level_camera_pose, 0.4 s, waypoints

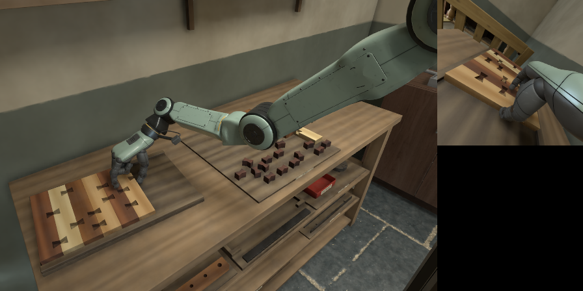R -294 600 684, -19 97 -16, -81 -25 -54, 35, tips 19 18 149, 19 93 150, 8 52 89, -13 48 80. Base. Camera 649, 0 56 83, 100 0 0
R426650421481597484419475446035t500500500i500500500m500500500r500500500 B500500500

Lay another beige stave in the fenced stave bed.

R427643421490599490417486445033t500502500
